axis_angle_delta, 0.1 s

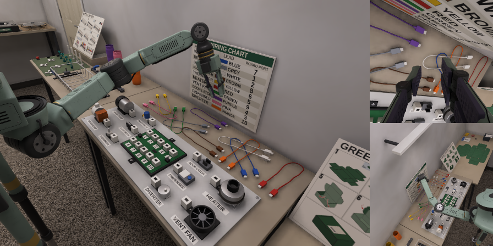R 870 -173 1051, 12 -38 -92, 37 -84 40, 31. Base. Camera 214 -679 1450, 57 60 -57, 74 -67 3

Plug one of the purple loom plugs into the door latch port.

position: 0.2 -0.1 -1.5; rotation: -0.20 0.50 0.84 9.8
base: 0.0 0.0 0.0
